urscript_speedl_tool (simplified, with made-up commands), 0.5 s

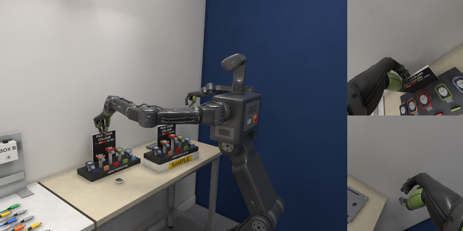R 128 370 1932, -30 93 23, -74 -38 56, 16, tips 15 31 125, 24 62 125, 6 62 125, -10 40 66, -22 39 59. L -387 449 1421, -2 100 0, 78 1 -63, 0, tips 15 -40 125, 24 -55 126, 6 -55 125, -10 -43 56, -22 -42 50. Base. Camera 657, 1 23 97, 100 -3 0

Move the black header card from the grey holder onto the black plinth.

right: speedl(in_tool([0.000, 0.000, 0.000, 0.00, 0.00, 0.00]), a=5)
right: rq_move(212)
right: set_thumb([0.000, 0.000, 0.000])
right: set_index([0.000, 0.000, 0.000])
right: set_middle([0.000, 0.000, 0.000])
right: set_ring([0.000, 0.000, 0.000])
right: set_little([0.000, 0.000, 0.000])
left: speedl(in_tool([0.007, 0.000, 0.012, 0.00, -0.05, 0.00]), a=5)
left: rq_move(255)
left: set_thumb([0.000, 0.000, 0.000])
left: set_index([0.000, 0.000, 0.000])
left: set_middle([0.000, 0.000, 0.000])
left: set_ring([0.000, 0.000, 0.000])
left: set_little([0.000, 0.000, 0.000])
set_base([0.000, 0.000, 0.000])
